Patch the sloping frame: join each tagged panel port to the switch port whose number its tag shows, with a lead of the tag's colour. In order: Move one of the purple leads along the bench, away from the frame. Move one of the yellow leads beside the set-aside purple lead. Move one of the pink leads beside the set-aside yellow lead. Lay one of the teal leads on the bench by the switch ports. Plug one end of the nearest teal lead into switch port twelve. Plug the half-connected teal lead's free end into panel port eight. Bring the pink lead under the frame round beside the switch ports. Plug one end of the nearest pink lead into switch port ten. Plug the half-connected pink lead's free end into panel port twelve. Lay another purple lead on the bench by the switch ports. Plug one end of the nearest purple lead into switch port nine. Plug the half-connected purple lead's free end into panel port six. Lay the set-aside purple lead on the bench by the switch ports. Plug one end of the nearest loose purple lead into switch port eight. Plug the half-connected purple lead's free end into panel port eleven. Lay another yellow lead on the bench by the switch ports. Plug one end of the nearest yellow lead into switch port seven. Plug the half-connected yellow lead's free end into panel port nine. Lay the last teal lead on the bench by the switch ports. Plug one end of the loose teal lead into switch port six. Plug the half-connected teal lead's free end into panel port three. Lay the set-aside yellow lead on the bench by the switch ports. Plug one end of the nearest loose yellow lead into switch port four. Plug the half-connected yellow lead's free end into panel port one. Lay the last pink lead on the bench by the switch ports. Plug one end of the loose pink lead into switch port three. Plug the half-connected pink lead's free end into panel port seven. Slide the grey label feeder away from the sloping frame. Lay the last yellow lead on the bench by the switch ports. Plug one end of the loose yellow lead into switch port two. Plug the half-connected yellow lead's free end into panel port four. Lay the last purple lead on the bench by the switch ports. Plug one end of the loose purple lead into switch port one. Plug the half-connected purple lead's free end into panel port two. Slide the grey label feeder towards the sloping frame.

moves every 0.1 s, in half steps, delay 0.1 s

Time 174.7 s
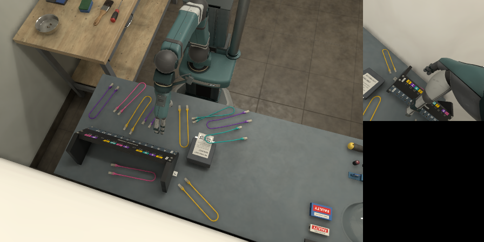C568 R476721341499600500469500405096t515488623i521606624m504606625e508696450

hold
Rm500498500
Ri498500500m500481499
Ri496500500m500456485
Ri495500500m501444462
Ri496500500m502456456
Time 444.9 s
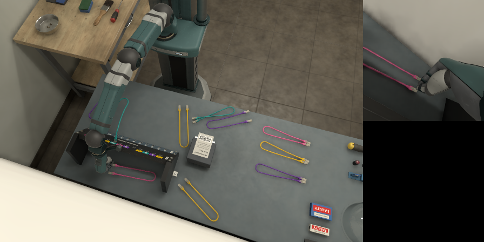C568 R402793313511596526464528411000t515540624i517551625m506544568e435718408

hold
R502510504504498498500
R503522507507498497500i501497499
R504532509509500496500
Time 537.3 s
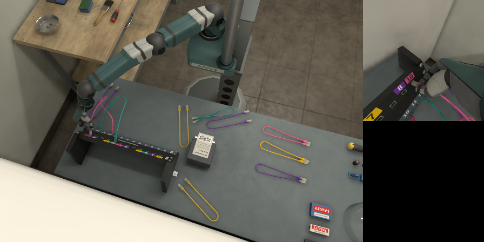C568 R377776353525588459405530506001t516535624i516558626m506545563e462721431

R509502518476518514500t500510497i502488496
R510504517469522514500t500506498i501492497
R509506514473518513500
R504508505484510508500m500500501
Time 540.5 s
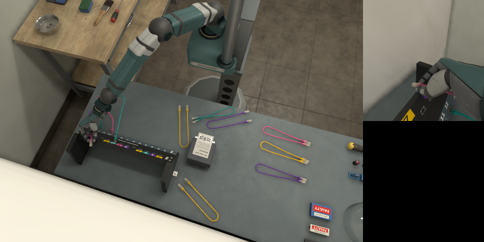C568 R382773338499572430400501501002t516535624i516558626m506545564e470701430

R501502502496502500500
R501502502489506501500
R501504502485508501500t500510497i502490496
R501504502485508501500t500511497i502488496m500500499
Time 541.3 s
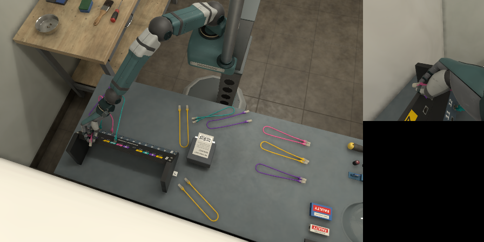C568 R382773338494560421400501508001t516536624i516558626m506545563e471700431

hold
Rt501518493i504481492
Rt501520492i504479491
hold
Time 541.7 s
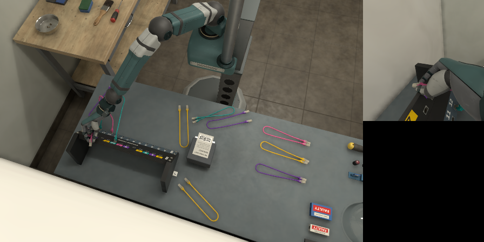C568 R382773338494560420400501508000t516536624i517558626m506545563e471700431

Ri501479491
hold
hold
hold
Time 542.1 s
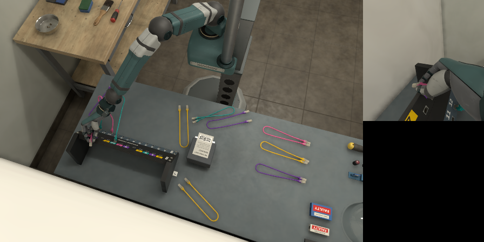C568 R382773338494560420400501508000t516536624i516558626m506545562e471700431

hold
R499490503
R499480503
R498472505t501517494i503481492
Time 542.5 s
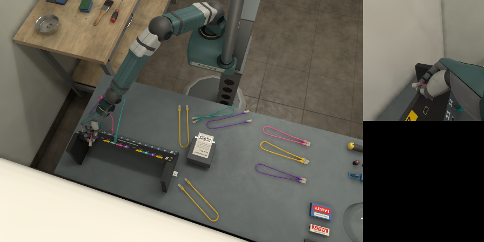C568 R382772338494560420400501509000t516536624i516558626m506545562e471700431

R499472507t500510497i502487496
R500478518500502500500t500508498i502489497
R499482531502504499500
R501488544502504499500i502489496
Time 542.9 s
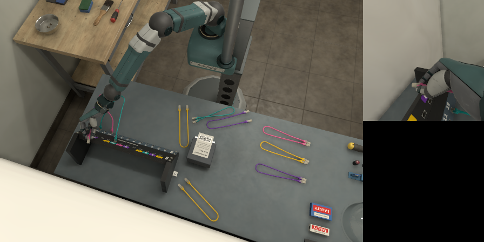C568 R382767341493560420400501510001t515535624i516558626m506545562e472696433

R502492550502504499500t501510497
R500500551503506496500
R497506550503508492500
R495516542503510483500
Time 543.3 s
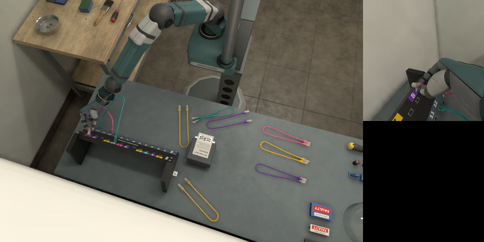C568 R381767351491561422401503514002t515535624i516558626m506545562e473690437

R496526533504512476500
R493530523505510478500
R494530516505508482500
R496526506504504489500
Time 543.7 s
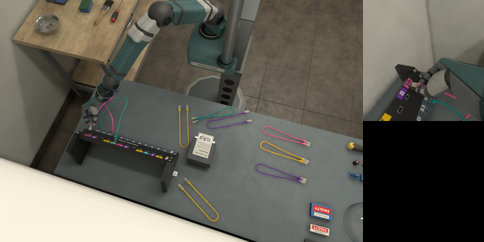C568 R380772357494565424404517521002t515535624i516558626m506545562e472689439

R496520497
R498512496
hold
R500500500
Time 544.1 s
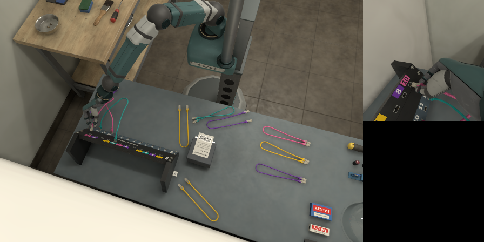C568 R380776357496566425404519522002t515535624i516558626m506545562e470692438

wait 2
R497502499501496506500t502511497i501491497
R494504496502494510500
R495506494502494508500
R496506491
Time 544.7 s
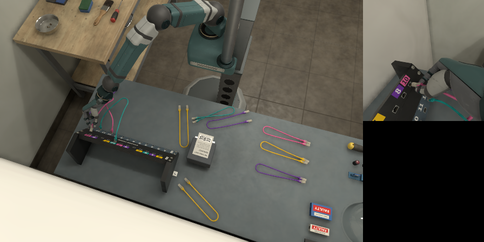C568 R379776357495566425403516520001t516535624i516558626m506545562e470692438

hold
R499502498
hold
hold
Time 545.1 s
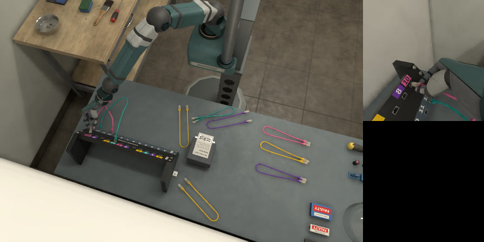C568 R379777356495566425403514519001t516535624i516558626m506545562e469694437

R497498495511494499500
R497496488519488498500
R498496490514490498500
R499498498506496499500
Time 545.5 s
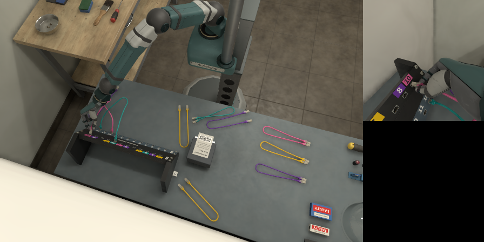C568 R378777354499572431402514515001t516535624i516558626m506545562e469695437

hold
hold
R500500500
hold
R499502498
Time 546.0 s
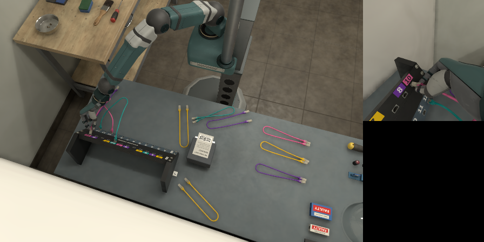C568 R378777354500573432402514515001t516535624i516558626m506545562e469696437

hold
R499502498
hold
hold
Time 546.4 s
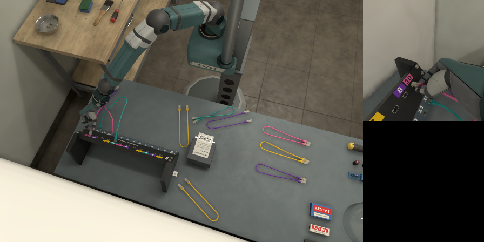C568 R378777354500573432402514515001t516535624i516558626m506545562e469696436

hold
hold
R498498501t500510497
hold
R499500498
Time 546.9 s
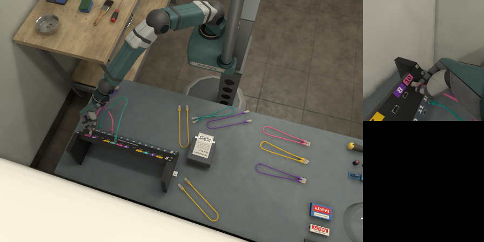C568 R378777354500573431402514515001t516535624i516558626m506545562e469696436

hold
R499502498
Rt501512496i502488496
R499502498t501511496i502489496
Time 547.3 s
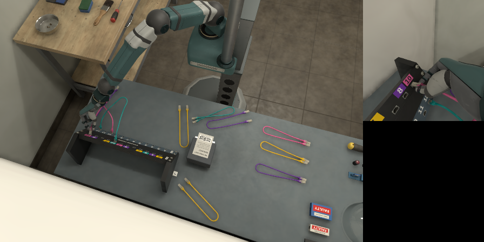C568 R378777354500573431402514515001t515535624i516558626m506545562e468696436

Rt501513495i502487495
Rt502515495i503485495
Rt502518494i503483494
Rt502519493i503481493
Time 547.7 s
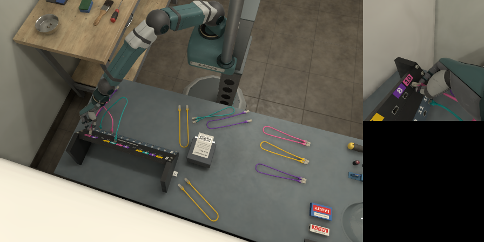C568 R378778354500573431402514515001t515535624i516558626m506545563e468697436

Rt502521492i503479491
hold
Rt503521492
R502498504
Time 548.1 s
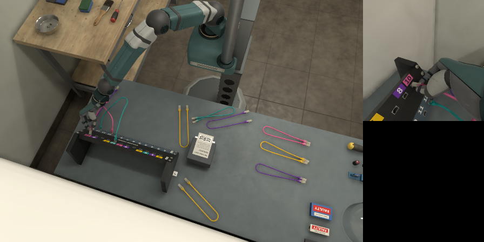C568 R378778354500573431402514515000t515536624i516558626m506545562e468697436

R503494507
R505490511t502518493i503482493
R508490512t502512496i502488496
R504496505t501510497i501490497
